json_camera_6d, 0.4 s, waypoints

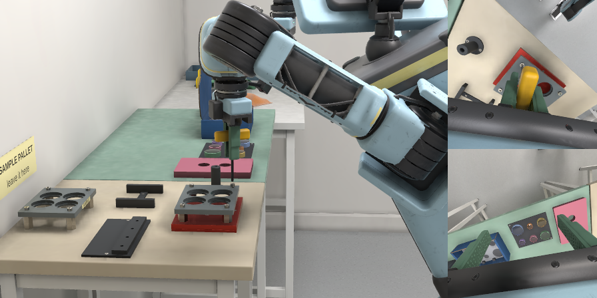R 157 -224 1812, 2 96 26, -22 26 -94, 110. L 17 7 1450, 1 96 27, 35 25 -90, 15. Base. Camera 511, -2 -96 -26
{"right": {"position": [0.157, -0.224, 1.812], "rotation": [0.976, 0.042, -0.216, -0.219, 0.260, -0.940], "gripper": 0.110}, "left": {"position": [0.017, 0.007, 1.450], "rotation": [0.939, -0.104, 0.329, 0.345, 0.251, -0.904], "gripper": 0.015}, "base": [0.000, 0.000, 0.000]}

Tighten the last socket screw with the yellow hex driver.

{"right": {"position": [0.157, -0.224, 1.812], "rotation": [0.976, 0.042, -0.216, -0.219, 0.260, -0.940], "gripper": 0.110}, "left": {"position": [0.016, 0.006, 1.450], "rotation": [0.569, -0.225, 0.791, 0.822, 0.142, -0.551], "gripper": 0.000}, "base": [0.000, 0.000, 0.000]}
